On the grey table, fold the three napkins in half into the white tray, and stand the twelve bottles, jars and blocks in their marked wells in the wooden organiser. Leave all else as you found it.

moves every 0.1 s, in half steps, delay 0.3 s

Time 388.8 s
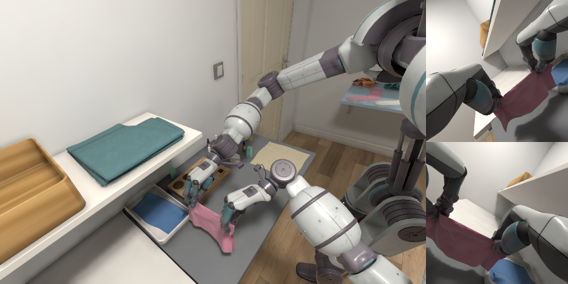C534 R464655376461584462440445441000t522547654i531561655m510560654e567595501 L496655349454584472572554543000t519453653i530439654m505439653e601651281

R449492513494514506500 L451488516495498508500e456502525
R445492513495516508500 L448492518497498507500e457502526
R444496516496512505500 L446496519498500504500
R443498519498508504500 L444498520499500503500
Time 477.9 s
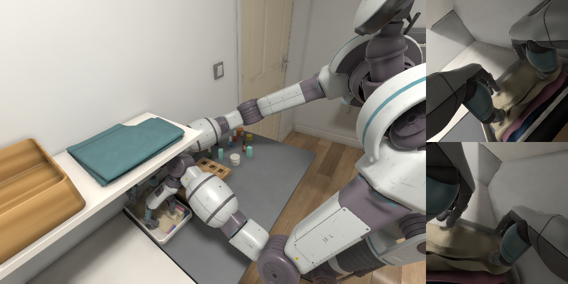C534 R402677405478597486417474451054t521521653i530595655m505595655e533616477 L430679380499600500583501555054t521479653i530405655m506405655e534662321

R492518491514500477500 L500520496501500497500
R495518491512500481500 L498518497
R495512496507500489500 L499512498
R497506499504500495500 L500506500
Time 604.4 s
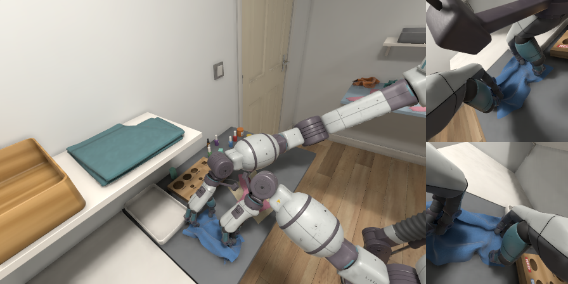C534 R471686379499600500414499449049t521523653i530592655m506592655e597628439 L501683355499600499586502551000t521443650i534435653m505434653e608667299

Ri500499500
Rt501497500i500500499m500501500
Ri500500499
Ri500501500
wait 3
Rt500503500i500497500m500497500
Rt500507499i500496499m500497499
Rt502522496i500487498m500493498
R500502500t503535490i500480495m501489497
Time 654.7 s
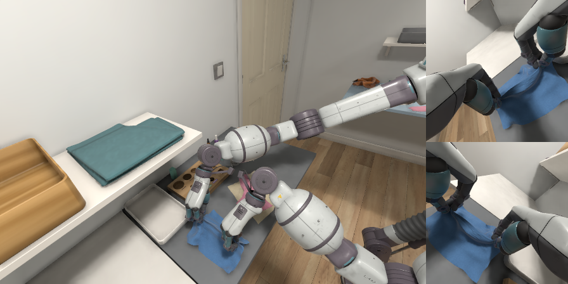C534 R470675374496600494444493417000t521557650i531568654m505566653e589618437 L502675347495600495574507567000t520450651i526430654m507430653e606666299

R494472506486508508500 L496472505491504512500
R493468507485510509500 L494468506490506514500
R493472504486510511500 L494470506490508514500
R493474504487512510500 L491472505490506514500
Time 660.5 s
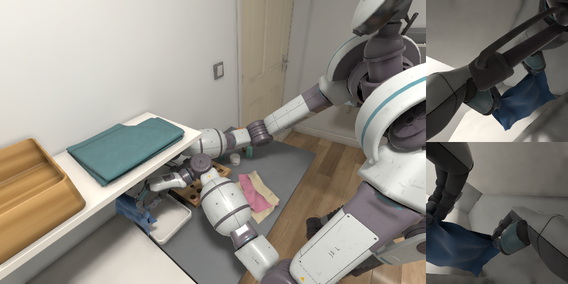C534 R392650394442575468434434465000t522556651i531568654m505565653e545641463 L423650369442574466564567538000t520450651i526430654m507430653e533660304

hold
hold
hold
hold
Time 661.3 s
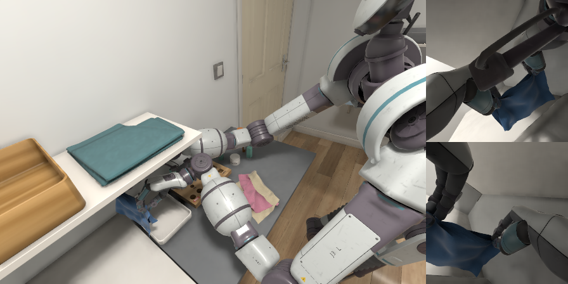C534 R393649394442574468434433465000t522556651i531568654m505565653e545641463 L424649368442574466564567538000t520450651i526430654m507430653e534660303

R496524500504500495500 L496524500503500493500
R496528500503500493500 L496528500505500492500
R497530502505500492500 L497530502506500491500
R499530503506500491500 L499532503505500490500
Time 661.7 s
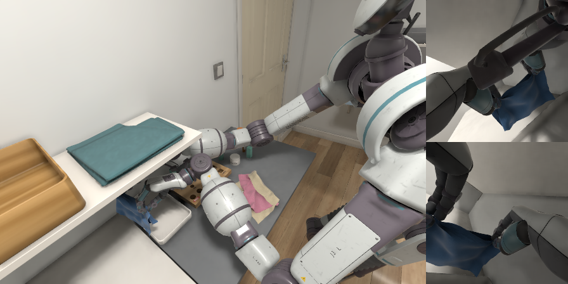C534 R392651394443576469433435464000t522556650i531568654m505565653e545641462 L423651368444576467565565538000t520450651i526430654m507430653e534660304

R505528509505500490500 L504530507505500490500
R511526514505500490500 L511526514505500490500e505504511
R515524521505500490500 L517522520506500491500
R518524522505500490500 L518522522506500491500
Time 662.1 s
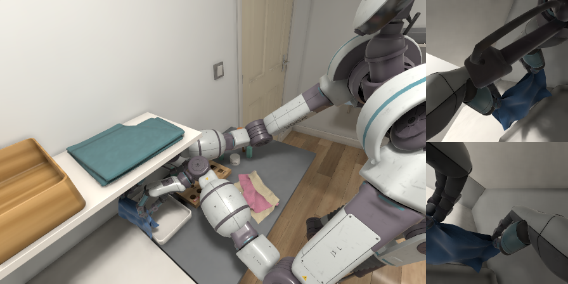C534 R392658394448580472430440461000t522556650i531568654m505565653e544640462 L423658369449581470570559541000t520450651i526430654m507430653e536662306

R518524522505500490500 L518522522504500491500
R517522520505500492500 L516520523504500491500
R515518521503500493500 L515520521503500493500
R514518519503500493500 L515518517504500495500
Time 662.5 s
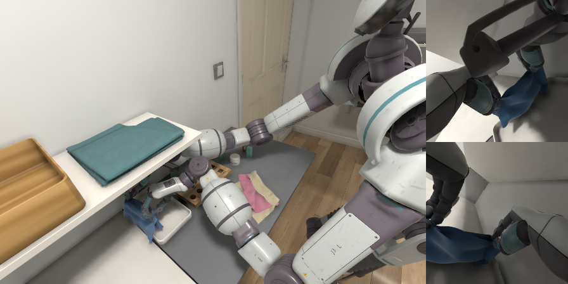C534 R396663399454585475425447459000t522556650i531568654m505565653e545640464 L427663373455585473573553543000t520450651i526430654m507430653e538663310

R511512514 L514512515502500496500
R508508509502500496500 L509508511502500496500
R504504507
L500502500
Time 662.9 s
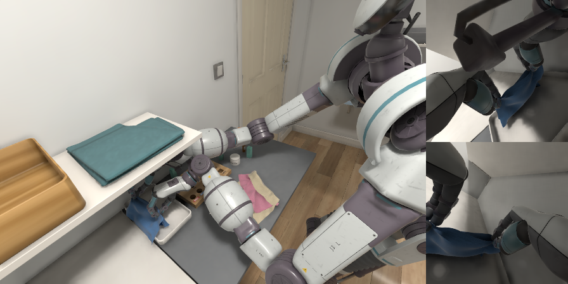C534 R399667403458588477423452458000t522556650i531568654m505565653e547641467 L430667377459588476576548545000t520450651i526430654m507430653e540664313

hold
hold
R500500500
hold
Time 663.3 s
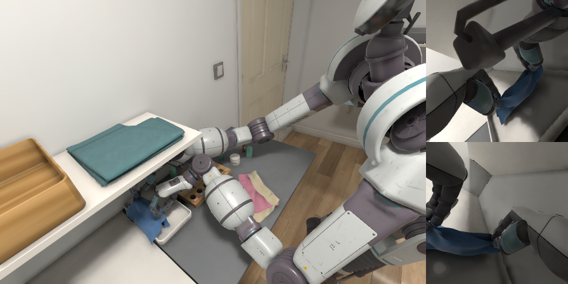C534 R400668404459588477423453458000t522556650i531568654m505565653e548641468 L431668378460588476576547545000t520450651i526430654m507430653e540665313

R498498497 L498500497
R492492491 L491500489
R488486484499500503500 L483500480499500503500e491494482
R486484481 L477500474
R486486481499502503500 L479502473499502503500
R487484482 L482500478499502503500
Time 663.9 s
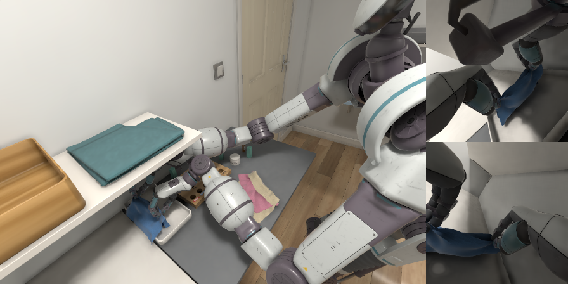C534 R399666402458588477423452458000t522556650i531568654m505565653e546640467 L429668376459588476576547545000t520450651i526430654m507430653e539664312

R493490488499500503500 L487502482498500504500
R495494496498500504500 L492504491
R501502502 L499510498498502501500
R507508507499500498500 L506516506500502500500
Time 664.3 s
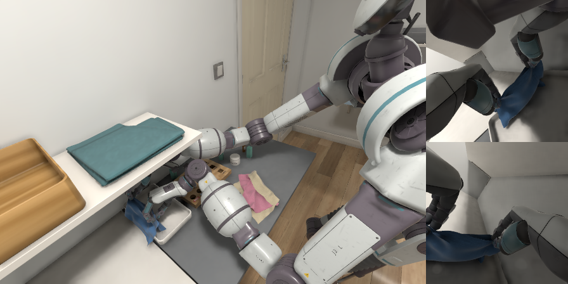C534 R396663399457587477423451458000t522556650i531568654m505565653e544640464 L425668371457587475575549544000t520450651i526430654m507430653e538663308

R510512513502500496500 L513518513501500497500
R512516516504500495500 L517516520502500496500
R513518518504500495500 L518512522504500495500
R513518518501500494500 L517512520503500493500e502502511
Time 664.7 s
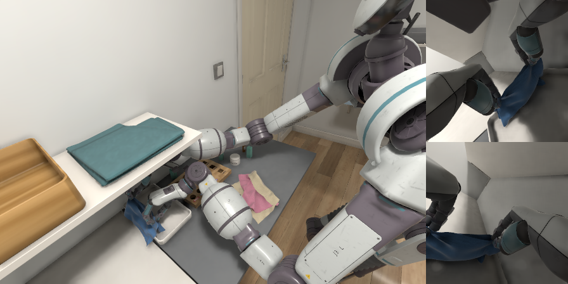C534 R397665400457587477423451458000t522556650i531568654m505565653e545640465 L426671372458587475576549543000t520450651i526430654m507430653e540664308

R515518517501500494500 L515512517503500493500
R515520517503500493500 L512514516504500495500
R513522518 L512516516502500496500
R512518516502500496500 L511514514502500496500
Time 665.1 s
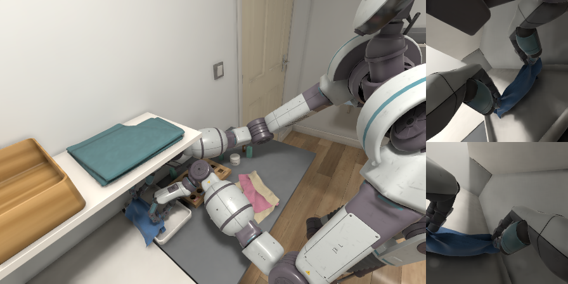C534 R400668404460589478422455458000t522556650i531568654m505565653e547641467 L430674376461589477578545544000t520450651i526430654m507430653e541665311

R511516514502500496500 L510512513502500496500
R508512509502500496500 L505510509502500496500
R504510507 L503508505
hold
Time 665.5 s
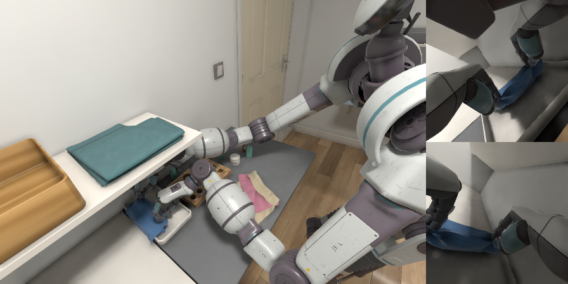C534 R403673407463591480420458457000t522556650i531568655m505565653e549642469 L432677380463591479579542545000t520450651i526430654m507430653e542666313

hold
hold
hold
R502504503502500499500 L502502503
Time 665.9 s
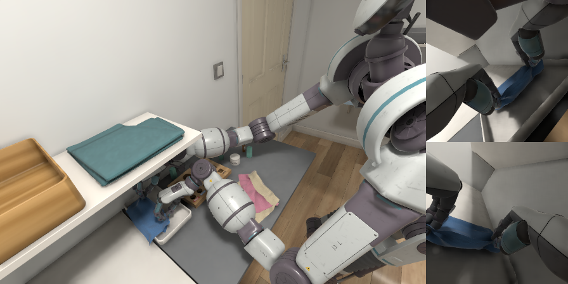C534 R403674408464591480420459456000t522557650i531568655m505565653e549642470 L433678380464591480579541545000t520450651i526430654m507430653e543666314

R506508506501500497500 L505506504501502497500
R508514509502500496500 L508510509501502494500
R510516513504500495500 L509510511502504496500
R511518514503500493500 L511510514504504495500
R511518514501500494500 L512512512503504493500
R511518514502500496500 L511510514503502493500
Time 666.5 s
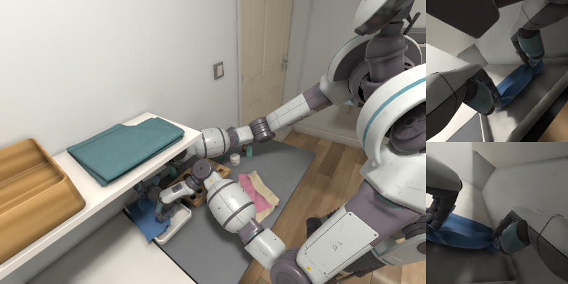C534 R404676409465592481419461456000t522557650i531568655m505565653e550642471 L433679381466592481580539545000t520450651i526430654m507430653e543667314

R511520514504500495500 L510510513502502496500
R511518514503500493500 L511510514502502496500
R511516514503500493500 L511510514503502493500
R509512511 L509508511e499500503
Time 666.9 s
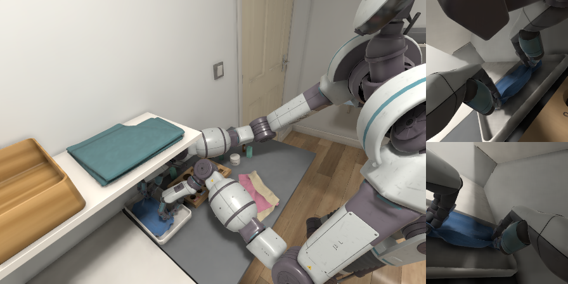C534 R407680413469594483418465455000t522557650i531568655m505565653e552642473 L436682385470594484583534544000t520450651i526430654m507430653e545668316

R505510509502500496500 L504504507
R502506503 L502502503502500499500
hold
hold
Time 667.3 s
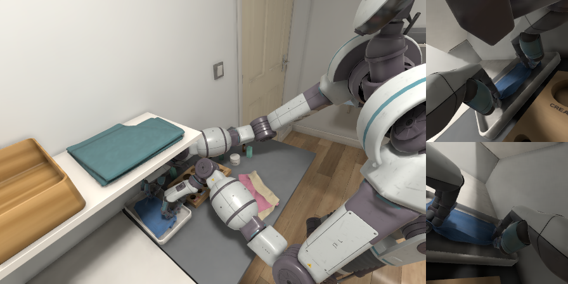C534 R409683415472595485417468455000t522557650i531568655m505565653e552642474 L439684387472595486585531543000t520450651i526430654m507430653e545668317

hold
R501500502 L502500503
R502502503 L503500505498502501500
R503502505 L506500506
R502502503498500501500 L506500506
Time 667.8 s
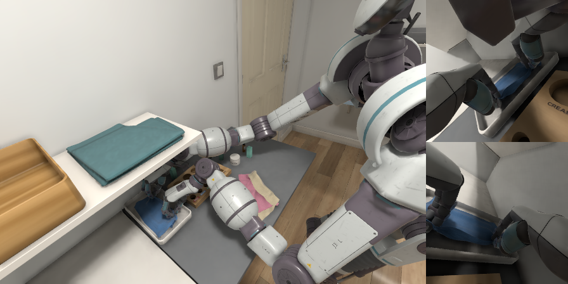C534 R410683416473595485416470454000t522557650i531568655m505565653e552642474 L439684388473595486585531543000t520450651i526430654m507430653e545668317

R501500502
hold
hold
hold
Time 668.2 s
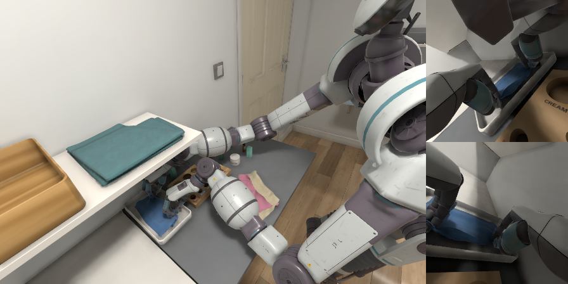C534 R410684416473595485417469455000t522557650i531568655m505565653e553642474 L440684389472595486585531542000t520450651i526430654m507430653e546668318

Rt504525488i497478490m501492496 Lt505472487i503521491m500509496
Rt502509496i498490495m501499498 Lt503487495i503511496m500503499
Rt501490502i501503499m501508501 Lt501504501i503499500m499496501
Rt502483503i502507500m501510501 Lt500510502i501494501m499494501
Rt501481503i501506500m501509501 Lt500512502i501493501m499494501
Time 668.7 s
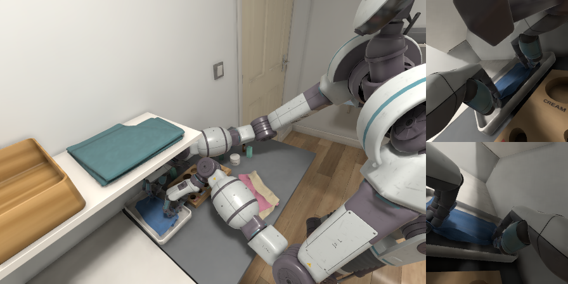C534 R410684416473595485417469455000t519557650i527569655m505565653e553642475 L440684389472595486585531542000t521450651i528430654m506430653e546668318

Rt500489502m500505501
Rt500493501i501501500m500501500 Lt500507501m500499500
Rt500495501
R502502503t500491501i500503500m500503500 L501502502t499509501i500497500m500498500
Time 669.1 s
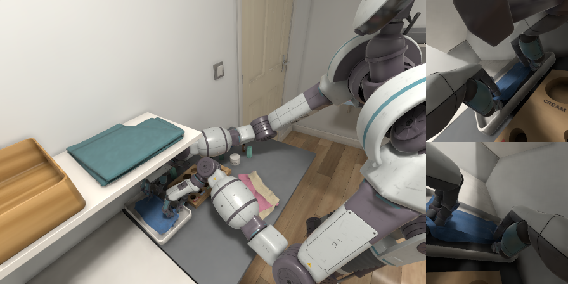C534 R410683416473595485417469455013t521542652i530576654m506576654e553642474 L440684389472595486585531542013t522457653i530424655m505424654e546668318

R505498504t500489501i500504500m500504500 L503498505t499511501m500496500
R507494507m500503500 L505494509m500497500
R507490507t500489501i500504500m500504500 L507488507t499512501i500496500m500495500
R505484509 L507482507t500508501i500497500m500498500
